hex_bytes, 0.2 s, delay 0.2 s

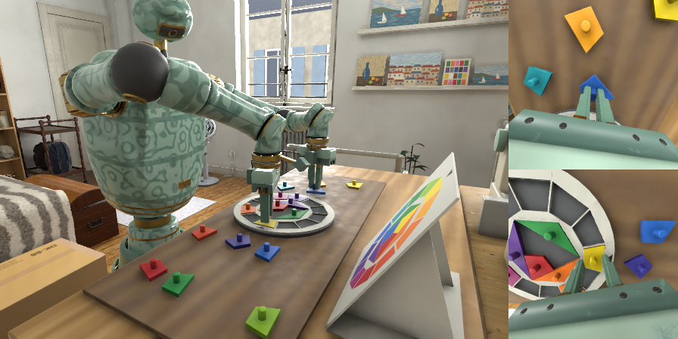R 28 297 683, 0 100 0, -23 0 -97, 32. L 189 301 918, -1 100 -1, 77 0 -64, 11. Base. Camera 1143, 0 26 96, 100 1 0

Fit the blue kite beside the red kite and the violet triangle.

74398A78E80080258BB5C69D8337637F57FF662FFF800800800
